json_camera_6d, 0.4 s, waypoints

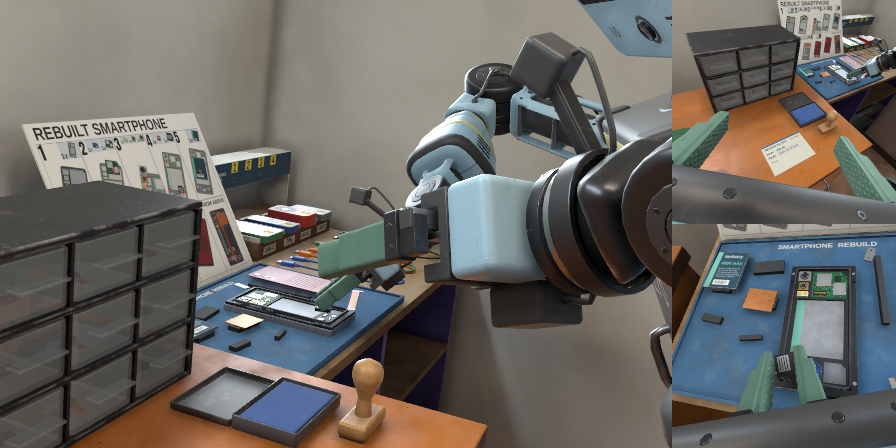R -15 107 1145, -76 62 20, 8 -21 97, 21. L 50 26 493, -55 19 82, 84 10 54, 110. Base. Camera 419, 10 -97 -22
{"right": {"position": [-0.015, 0.107, 1.145], "rotation": [-0.644, -0.757, -0.110, 0.085, -0.213, 0.973], "gripper": 0.021}, "left": {"position": [0.050, 0.026, 0.493], "rotation": [-0.022, -0.978, 0.209, 0.837, 0.096, 0.539], "gripper": 0.110}, "base": [0.000, 0.000, 0.000]}

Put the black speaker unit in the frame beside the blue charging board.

{"right": {"position": [-0.008, 0.104, 1.166], "rotation": [-0.589, -0.673, -0.447, -0.391, -0.246, 0.887], "gripper": 0.017}, "left": {"position": [0.050, 0.027, 0.493], "rotation": [-0.023, -0.977, 0.210, 0.837, 0.096, 0.539], "gripper": 0.110}, "base": [0.000, 0.000, 0.000]}
